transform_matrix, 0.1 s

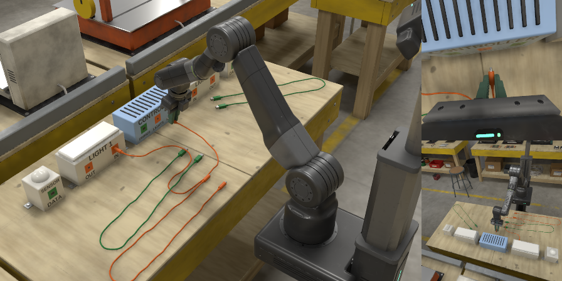R 689 -141 933, 25 -1 -97, -5 -100 0, 11. Base. Camera -352 974 1987, 49 -63 -61, -80 -60 -2
matrix: 0.966 -0.047 0.253 0.689 -0.045 -0.999 -0.014 -0.141 0.253 0.002 -0.967 0.933; gripper: 0.011
base: 0.000 0.000 0.000

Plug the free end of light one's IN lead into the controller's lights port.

matrix: 0.966 0.005 0.260 0.696 0.005 -1.000 0.002 -0.133 0.260 0.000 -0.966 0.928; gripper: 0.000
